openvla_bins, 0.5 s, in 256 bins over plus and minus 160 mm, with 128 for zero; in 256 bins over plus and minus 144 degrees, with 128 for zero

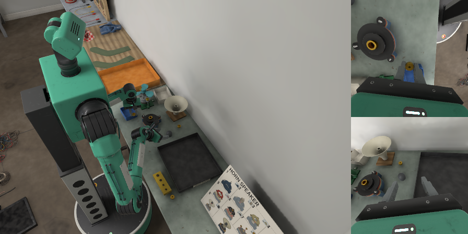R -77 101 1572, 56 3 83, 68 54 -49, 66. L -280 -22 1739, 0 67 74, -98 14 -13, 23. Base. Camera 2183, 0 -67 -75

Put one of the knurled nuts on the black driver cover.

128 128 128 128 128 128 152 153 121 133 128 105 103 3 128 128 128
